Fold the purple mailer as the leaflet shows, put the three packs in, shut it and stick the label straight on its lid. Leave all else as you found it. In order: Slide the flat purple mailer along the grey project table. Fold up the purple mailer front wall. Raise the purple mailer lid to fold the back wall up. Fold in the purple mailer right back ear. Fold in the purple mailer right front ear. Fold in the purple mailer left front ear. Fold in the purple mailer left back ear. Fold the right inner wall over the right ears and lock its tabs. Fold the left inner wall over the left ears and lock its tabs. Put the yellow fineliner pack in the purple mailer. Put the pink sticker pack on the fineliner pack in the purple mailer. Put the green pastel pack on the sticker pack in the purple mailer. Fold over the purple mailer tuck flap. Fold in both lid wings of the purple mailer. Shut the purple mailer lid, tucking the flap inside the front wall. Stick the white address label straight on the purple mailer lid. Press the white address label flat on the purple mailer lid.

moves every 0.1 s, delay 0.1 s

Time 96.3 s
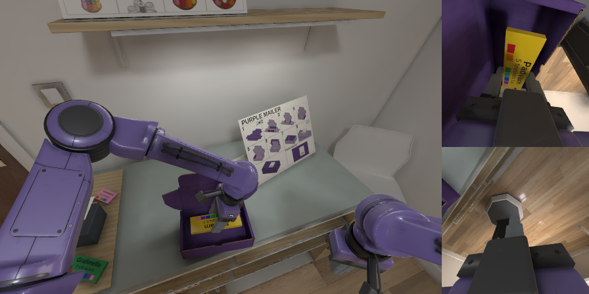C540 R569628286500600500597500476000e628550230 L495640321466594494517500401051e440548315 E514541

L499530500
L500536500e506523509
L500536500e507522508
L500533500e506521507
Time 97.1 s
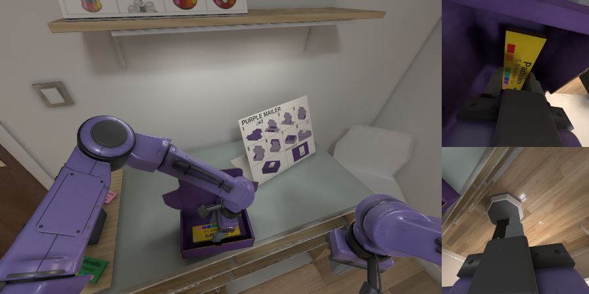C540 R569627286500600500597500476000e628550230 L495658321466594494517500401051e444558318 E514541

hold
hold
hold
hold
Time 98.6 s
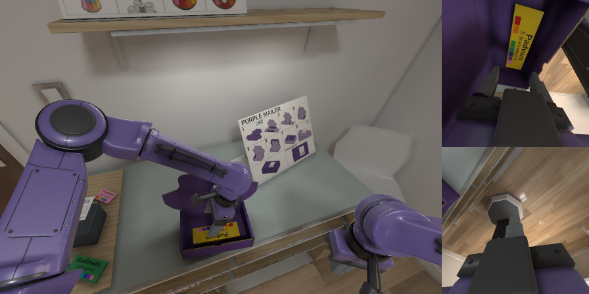C540 R569628286500600500597500476000e627550230 L489640320467594493522501403067e435547314 E514541

L418492482503474500500e418494466
L416494480503474500503e415501457
L417495480503473500500e413511448
L421496483503472500500e416522441
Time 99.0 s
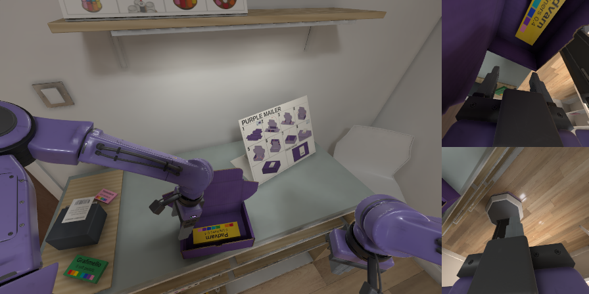C540 R569627286500600500597500476000e628550230 L465636315470595489547504412070e410544304 E514541

L431496493504470500500e427530442
L442497506504467499500e445532450
L455497523504463500500e465525466
L464498536504460500500
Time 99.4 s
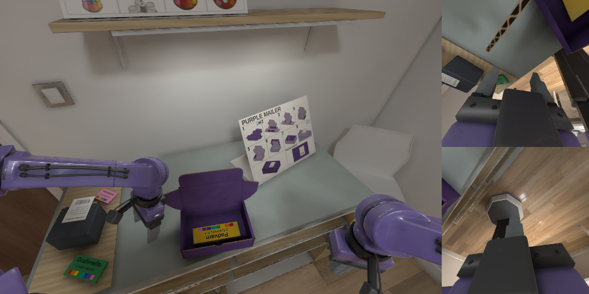C540 R569627286500600500597500476000e628550230 L443634313476596484572507431070e386552286 E514541

L469498545505458500500
L471497549505457500500
L472497550506457500500e502497502
L472496550506457500500e504496505
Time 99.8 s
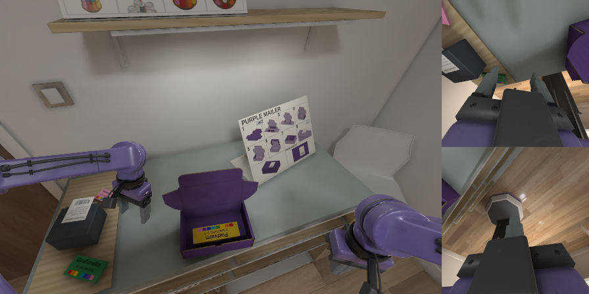C540 R569628286500600500597500476000e628550230 L432634324485597480595508469070e381555281 E514541

L473497551506457500500e505497507
L473496552507457499500e508494509
L473496552507457499500e510494512
L473496552507457499500e511493513
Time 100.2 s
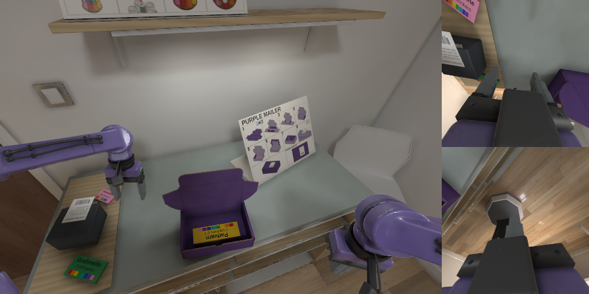C540 R569628286500600500597500476000e628550230 L423633340495598481598508516070e383554283 E514541

L473496552507457499500e513494516
L473496553507457499500e515495518
L473496553506457499500e516498520
L474496551506459499500
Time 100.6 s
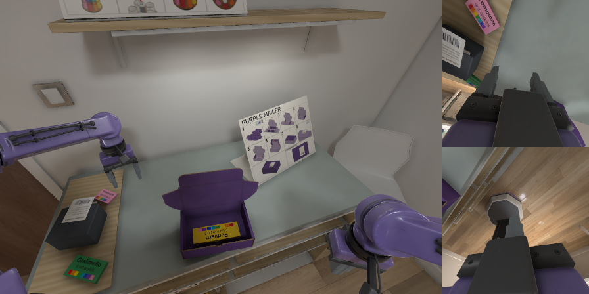C540 R569627286500600500597500476000e628550230 L415631357504599487580505559070e387552288 E514541

L481497537505470500500
L489499521
hold
hold
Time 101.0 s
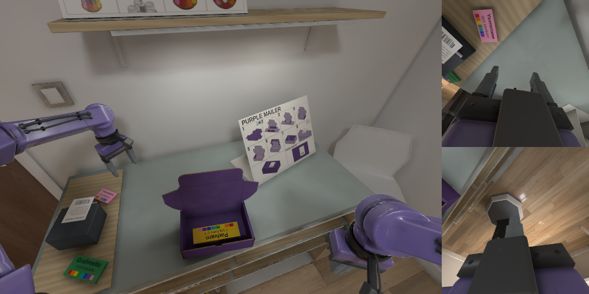C540 R569627286500600500597500476000e628550230 L408630369508600494554501584070e391551293 E514541

hold
hold
B500500501
B500500511
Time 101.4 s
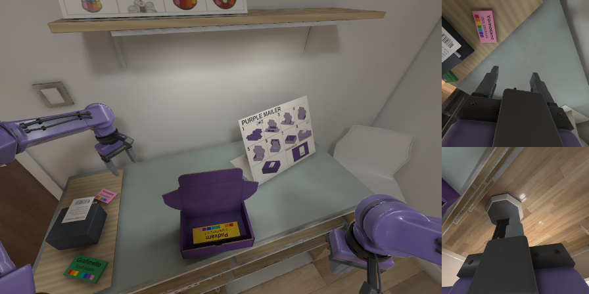C540 R569627286500600500597500476000e628550230 L408630370507600495553500585070e391551293 E514541

B500500528
L498500499 B500500546
R498499501 B500500554
B500500550
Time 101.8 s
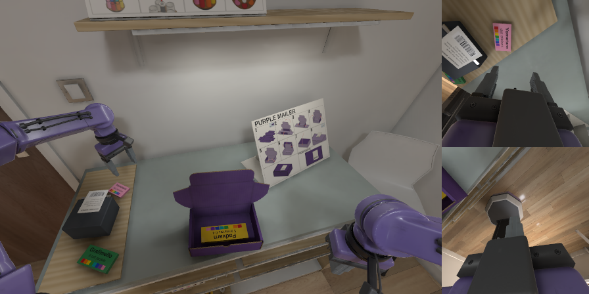C540 R569628286500600500597500476000e628550227 L407630370507600495553500585070e393551295 E514541

B500500535
B500500516
R503501499 L504498501
L503499501
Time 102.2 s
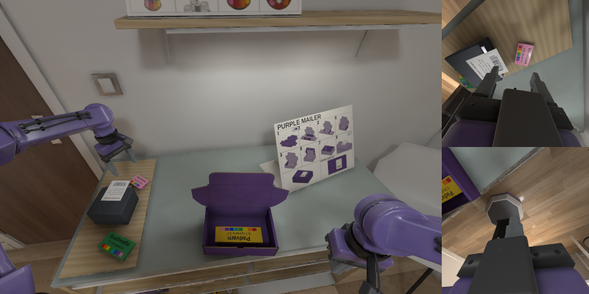C540 R569627286500600500597500476000e628550230 L408631370508600495553500585070e392551293 E514541

hold
hold
hold
hold
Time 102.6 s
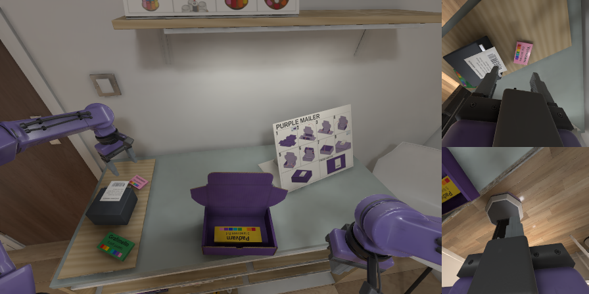C540 R569627286500600500597500476000e628550230 L408630370507600495553500585070e392551293 E514541

hold
L496510513500499500497
L491522524
L490537526
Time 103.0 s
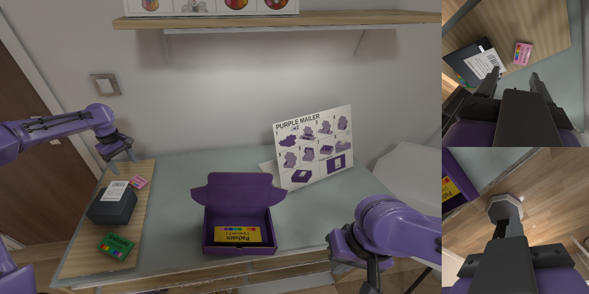C540 R569627286500600500597500476000e628550230 L407632372507600495552500585067e392552294 E514541

L493547520500499500500
L497551511
L500551504
L501547500e504522510
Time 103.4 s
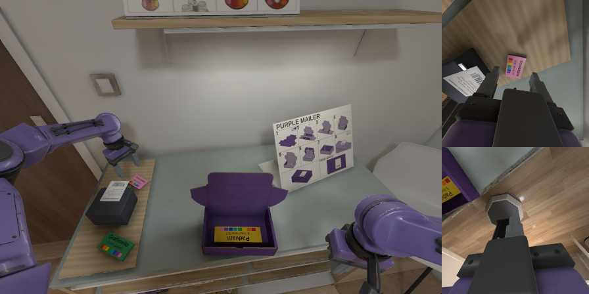C540 R569627286500600500597500476000e628550230 L405644377507600494552501586067e398558302 E514541

L502541499501500500497
L502528499501500500497
L501516499501500500497
hold
